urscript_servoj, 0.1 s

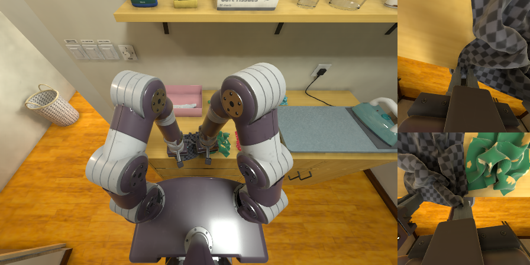R joints -34 27 -2 140 1 15 22, 289 -37 936, 0 0 -100, 18 -98 0, 2. L joints -21 17 27 130 1 6 24, 287 103 893, 0 0 -100, 9 -100 0, 16. Torso joints 718. Base. Head 0 57. Camera 11 0 1581, 54 0 -84, 0 -100 0
servoj([-0.5847, 0.4716, -0.0397, 2.4480, 0.0118, 0.2594, 0.3890]) # right
rq_move(248) # right
servoj([-0.3602, 0.2937, 0.4781, 2.2732, 0.0228, 0.0967, 0.4239]) # left
rq_move(211) # left
set_torso([0.718])
set_base([0.000, 0.000, 0.0000])
set_head([0.0014, 1.0000])

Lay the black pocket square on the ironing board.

rq_move(243) # right
servoj([-0.3594, 0.2955, 0.4794, 2.2720, 0.0262, 0.0957, 0.4197]) # left
rq_move(222) # left
